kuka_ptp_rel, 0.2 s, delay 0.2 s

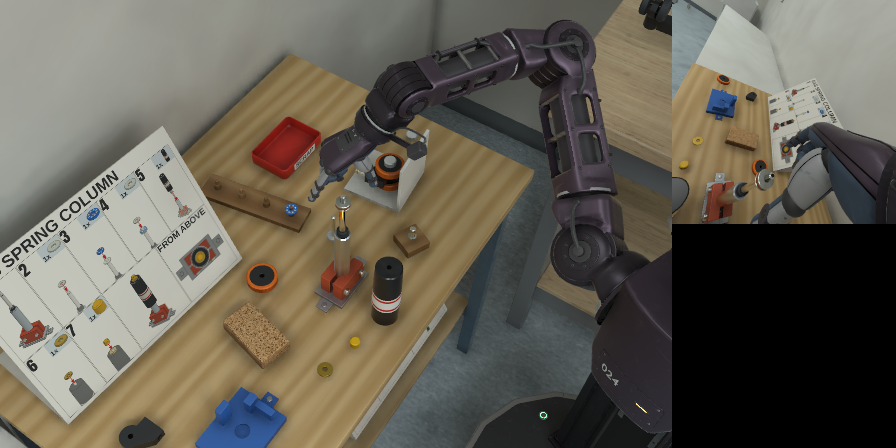R joints 49 130 -41 114 111 -57 13, 296 -475 278, 0 0 -100, 96 -28 0, 61, tips 13 -10 103, 13 89 104, 5 37 63, -8 34 55, -18 33 50. Torso joints 541. Base. Camera 752 194 1283, -33 -50 -80, -83 55 0

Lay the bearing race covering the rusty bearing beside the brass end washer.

PTP_REL {A1 0.39, A2 -0.08, A3 -1.56, A4 0.89, A5 -1.00, A6 1.25, A7 0.45}
GRIP(35.6)
SET_thumb({thumb_x 0.1, thumb_y 11.3, thumb_z -10.7})
SET_index({index_x 0.7, index_y -9.3, index_z -10.5})
